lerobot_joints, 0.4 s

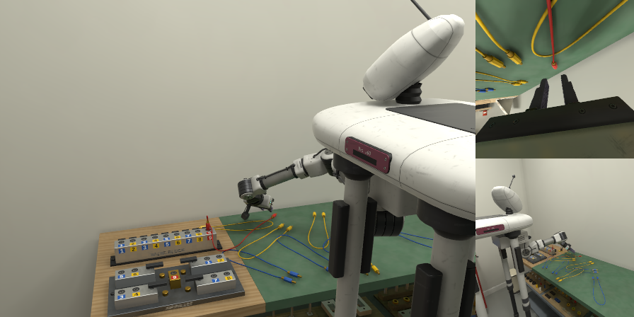R joints 16 99 -118 80 56 -83 -62, 915 71 74, 54 -54 -65, 71 71 0, 26. Torso joints 668. Base. Camera -588 589 774, 93 -24 -29, -26 -96 -2
{"j1.pos": 16.3, "j2.pos": 98.7, "j3.pos": -118.1, "j4.pos": 80.1, "j5.pos": 56.3, "j6.pos": -82.9, "j7.pos": -62.0, "grip.pos": 23, "t1.pos": 667.5, "forward.pos": 0.0, "left.pos": 0.0, "turn_left.pos": 0.0}

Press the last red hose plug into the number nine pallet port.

{"j1.pos": 16.7, "j2.pos": 97.4, "j3.pos": -119.3, "j4.pos": 78.7, "j5.pos": 54.2, "j6.pos": -80.8, "j7.pos": -62.5, "grip.pos": 23, "t1.pos": 667.5, "forward.pos": 0.0, "left.pos": -0.2, "turn_left.pos": 0.0}
